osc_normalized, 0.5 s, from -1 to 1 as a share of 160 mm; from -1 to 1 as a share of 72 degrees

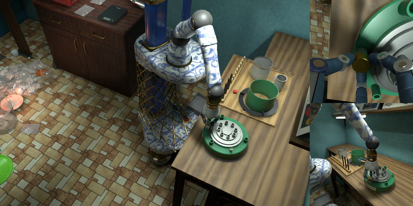R 479 -158 99, 0 0 -100, 99 10 0, 21, tips 0 -19 146, 16 10 146, -15 9 146. Base. Camera 1015 -938 1340, -51 40 -76, 62 78 0

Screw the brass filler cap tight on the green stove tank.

[-0.007, 0.003, -0.004, 0.006, 0.002, -0.749, 0.91, 0.000, 0.000, 0.000, 0.000, 0.000, 0.000, -0.008, -0.004, 0.006, 0.000, 0.000, 0.000]
